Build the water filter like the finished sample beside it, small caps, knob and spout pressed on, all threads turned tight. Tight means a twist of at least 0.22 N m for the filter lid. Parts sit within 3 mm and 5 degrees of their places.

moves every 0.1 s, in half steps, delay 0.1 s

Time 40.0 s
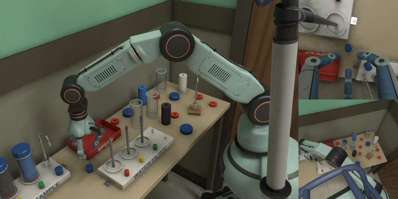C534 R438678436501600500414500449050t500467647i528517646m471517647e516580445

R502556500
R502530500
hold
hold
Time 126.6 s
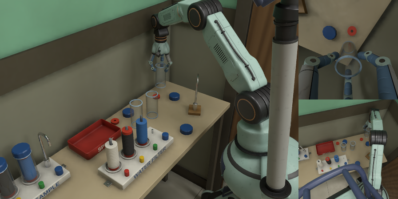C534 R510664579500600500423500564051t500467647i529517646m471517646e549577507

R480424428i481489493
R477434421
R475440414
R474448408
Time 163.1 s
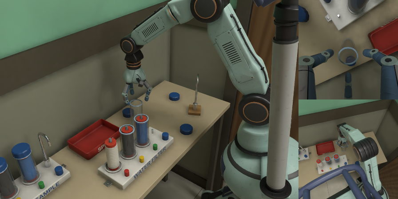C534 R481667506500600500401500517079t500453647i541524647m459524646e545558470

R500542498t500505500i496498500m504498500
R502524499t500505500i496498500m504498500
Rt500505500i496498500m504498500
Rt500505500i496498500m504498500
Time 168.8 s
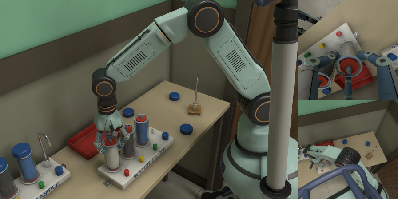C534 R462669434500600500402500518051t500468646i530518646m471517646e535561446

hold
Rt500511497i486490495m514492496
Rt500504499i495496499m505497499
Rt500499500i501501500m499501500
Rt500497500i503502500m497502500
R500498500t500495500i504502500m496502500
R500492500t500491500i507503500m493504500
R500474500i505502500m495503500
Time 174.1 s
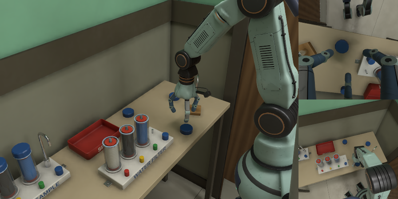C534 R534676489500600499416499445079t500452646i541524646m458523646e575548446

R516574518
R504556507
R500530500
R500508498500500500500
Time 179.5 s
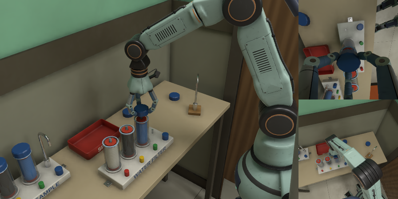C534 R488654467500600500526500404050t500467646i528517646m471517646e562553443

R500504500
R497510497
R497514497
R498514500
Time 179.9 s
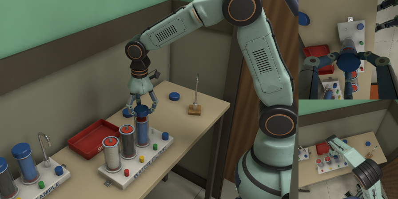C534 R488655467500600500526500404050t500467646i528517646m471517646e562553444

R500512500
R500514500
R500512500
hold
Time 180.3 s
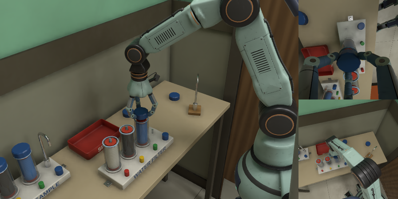C534 R488658467500600500526500404050t500467646i528517646m471517646e560554444

hold
R500500500500546500500
R500500500500594498500
R500500500499612498500
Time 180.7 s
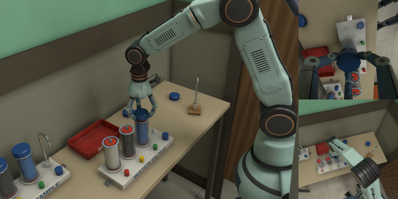C534 R488658467499600500503500400049t500467646i529516646m472517646e560554444

R500500500500612500500
R500500498500612500500
R500500498500612500500
R500500500498612500500
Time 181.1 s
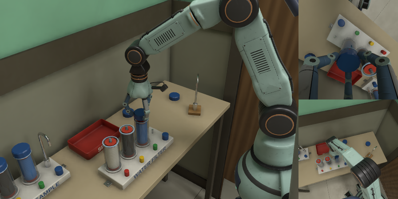C534 R488659467500600500427500431049t500467646i529516646m472516645e560554444

R500500498498612500500
R500500498500612500500
R500500498500612500500
R498500500500614500500
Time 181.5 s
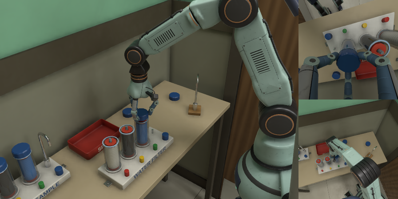C534 R488659467501600500400501497049t500467646i529516646m472516645e560554444

R498500500500614502500
R498500500500612502500
R498500500500614502500
R498500500500612500500
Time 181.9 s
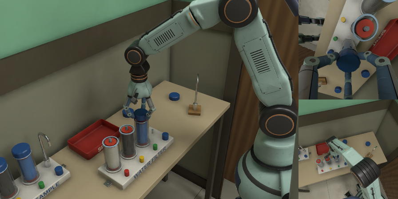C534 R488659467501600500432501573049t500467646i528516646m471516645e559554444

R498500500502612500500
R498500500502612500500
R498500500501612502500
R498500500501614502500
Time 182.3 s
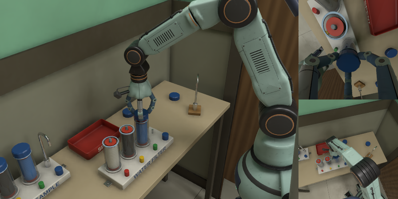C534 R488659467501600500509500600049t500467646i528517646m471516646e559554444

R498500500502614500500
R498500500500612500500
R500500502502612500500
R500500502502612500500
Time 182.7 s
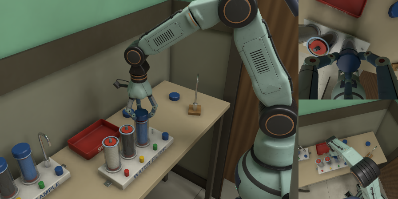C534 R488659467501600499581500559049t500468645i528517646m471517646e559554444

R500500500502604500500
R500500500502564500500
R500500500500524500500
hold
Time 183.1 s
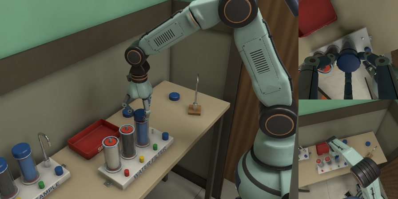C534 R488659467500600499600500493049t500468645i528517646m471517645e559554444

hold
R500500500502502500500t500508498i488493496m511493497
Rt500503499i496497499m504497499
Rt500499500i501500500m499500500
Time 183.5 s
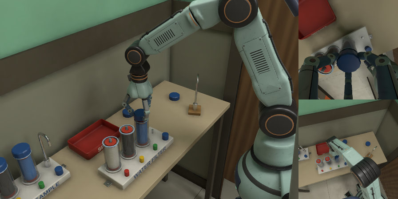C534 R488659467500600499600500491049t500468646i529517646m471517646e560554444

R500500502500498498500t500497500i503502500m497502500
R500500500500494498500t500495500i504503500m496502500
R500500500500486500500t500496500i503502500m497502500
R500500500500450500500i503502500
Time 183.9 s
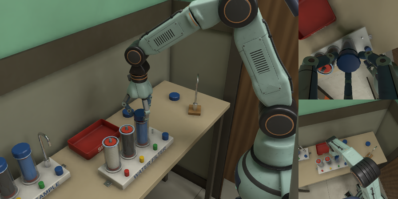C534 R488659467500600500600500493056t500464646i531518647m469518646e559554444

R500498500500412500500t500498501m498501501
R500498500500394500500i502501500
R500498500500390500500t500498501
R500498500500388500500t500499500
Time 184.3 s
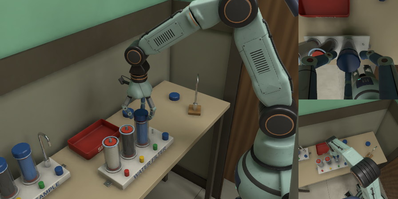C534 R488659467500600500589500546063t500461646i534520647m466520646e560554444

R500498500500390502500
R500498500500390502500
R500498500500388500500m499500500
R500498500500390500500
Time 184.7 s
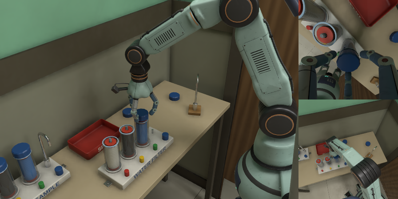C534 R488658467499600500526500597064t500460647i535520647m466520647e560554444

R500500500500388500500
R500500500502390500500
R500500500502390500500
R500500500500390498500
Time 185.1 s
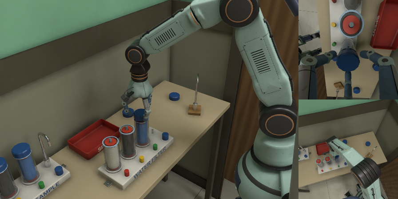C534 R488658467499600500446500584064t500460646i535520647m465520647e560554444

R500500500500390498500
R500500500500390500500
R500500500500390500500
R500500500500388500500
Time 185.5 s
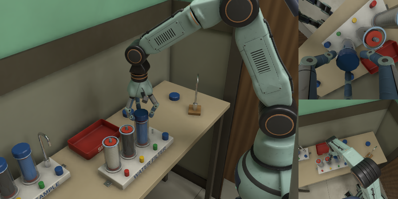C534 R488658467499600500402499518064t500460646i535520647m465520647e560554444

R500500500502390500500
R500500500502392500500
R500500500500390500500
R500500500500388500500
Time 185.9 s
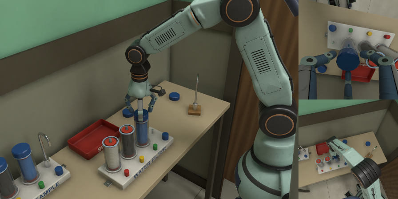C534 R488658467499600500420499439064t500460646i535520647m465520647e560553444

R500500500502388500500
R500500500502390500500
R500500500500390498500
R500500500500392498500
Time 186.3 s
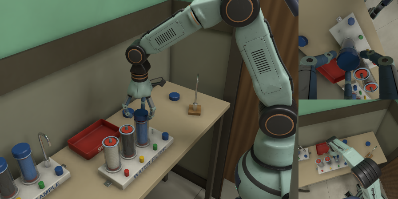C534 R488658467499600500492500400064t500460646i535520647m465520647e560553444

R500500500502390500500
R500500500501390502500
R500500500500398500500
R500500500500436500500
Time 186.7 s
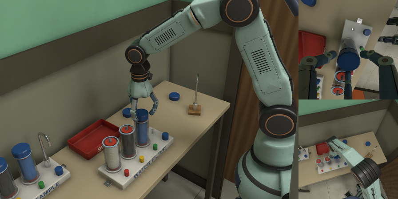C534 R488658467499600500567501426064t500460646i535520647m465520647e560553444

R500500500500478500500
R502500500500496500500
hold
hold
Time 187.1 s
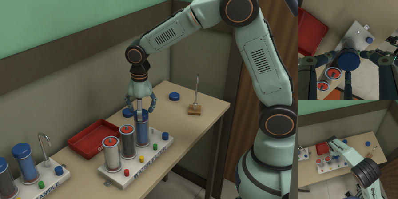C534 R488658467499600500586500449064t500460646i535520647m465520647e560554444

R500500500500502500500t500505500i496497500m505498500
hold
R500500500500502500500t500505500i496497500
R500500500500504500500t500505500i496498500m505497500
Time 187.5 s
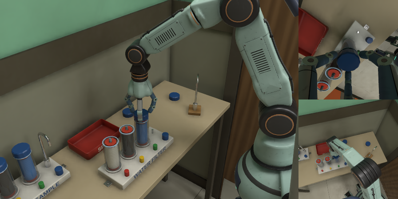C534 R488658467499600500585500448057t500464646i532518647m468518647e560553444

R498500500500506500500t500502500i499500500m504497500
R500500500500514500500t500501500i498499500m501499500
R500500500500550500500t500507498i490495497m509495497
R500500500500590500500t500513496i482490494m516490494
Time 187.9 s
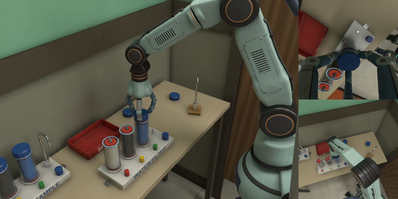C534 R488658467499600500582500443055t500465647i532518647m470518647e560554444

R500500500500606500500t500518494i478488491m521487491
R500500500498610500500t500517494
R500500500498612500500
R500498500500610500500m519488492
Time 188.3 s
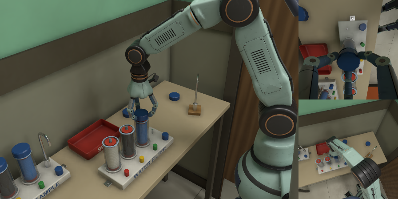C534 R488658467499600500523500403051t500466646i530517646m472517646e560554444

R500498500500610500500
R500498500500612500500
R500498500500612500500
R500498500500612502500
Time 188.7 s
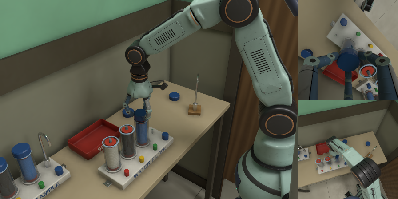C534 R488659467500600500444500417051t500466646i530517646m472517646e560554444

R500498500500610502500
R500498498498610500500
R499498498498610500500
R498498500500610500500
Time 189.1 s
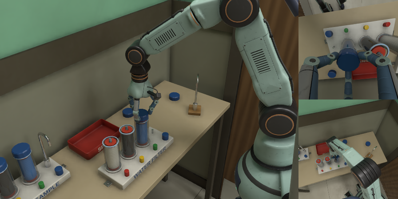C534 R488659467499600500401499486051t500466646i529517646m471517646e560554444

R500498500500612500500i481487492
R498498500500610502500
R498498500500610502500
R499498498500610500500
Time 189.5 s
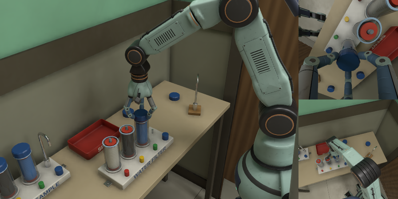C534 R488659467499600500429500571051t500466646i529516646m471516646e560554444

R498498500500610500500
R498498500500610500500
R498498500500610502500
R498498500500610502500
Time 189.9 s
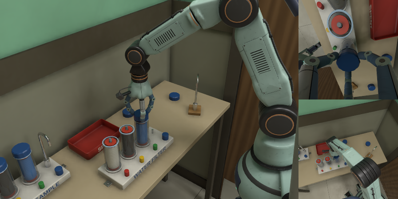C534 R488659467500600500493500600051t500466646i529517646m471516646e560554444

R498498500500610500500
R498498500498610500500
R498498500500610502500
R498498500500610500500
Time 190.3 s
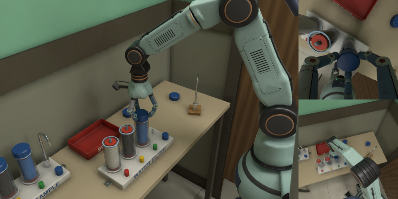C534 R488659467500600499569500572051t500466646i529517646m472517646e560554444

R498498500500610500500
R498498500500602500500
R500498500500566500500
R500498502500524500500
